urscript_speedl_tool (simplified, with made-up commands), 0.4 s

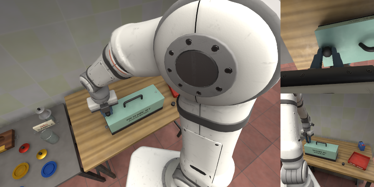R -151 531 295, -1 100 0, 91 1 40, 22. Base. Head 8 53. Camera 1410, 0 79 61, 100 0 0

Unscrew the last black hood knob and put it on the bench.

speedl(in_tool([0.000, 0.000, 0.000, -0.02, 0.00, -2.07]), a=5)
rq_move(255)
set_base([0.000, 0.000, 0.000])
set_head([0.00, 0.00])
